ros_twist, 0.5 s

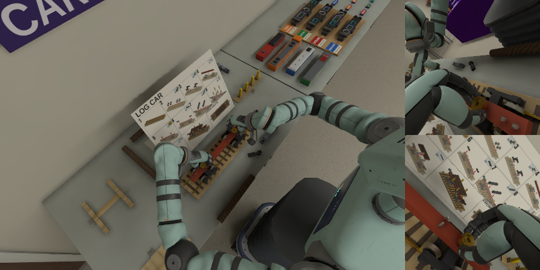R 494 -97 935, 8 2 -100, 100 -1 8, 18, tips 12 23 104, 20 54 105, 5 53 105. L 494 101 935, -3 -7 -100, 46 89 -8, 17, tips 13 -24 104, 20 -55 105, 6 -53 104. Base. Camera 269 315 1711, 35 -35 -87, -76 -65 -4

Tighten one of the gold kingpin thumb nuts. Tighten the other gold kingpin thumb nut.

right_twist: {linear: {x: 0.001, y: 0.001, z: 0.008}, angular: {x: 0.00, y: 0.01, z: -0.35}}
right_gripper: {position: 0.024}
right_thumb: {thumb_x: -0.004, thumb_y: -0.018, thumb_z: 0.002}
right_index: {index_x: 0.000, index_y: 0.014, index_z: 0.002}
right_middle: {middle_x: 0.000, middle_y: 0.011, middle_z: 0.003}
left_twist: {linear: {x: 0.002, y: 0.001, z: 0.008}, angular: {x: 0.00, y: -0.01, z: -0.54}}
left_gripper: {position: 0.023}
left_thumb: {thumb_x: -0.001, thumb_y: 0.028, thumb_z: 0.006}
left_index: {index_x: 0.001, index_y: -0.021, index_z: 0.004}
left_middle: {middle_x: 0.000, middle_y: -0.012, middle_z: 0.003}
cmd_vel: {linear: {x: 0.000, y: 0.000}, angular: {z: 0.000}}
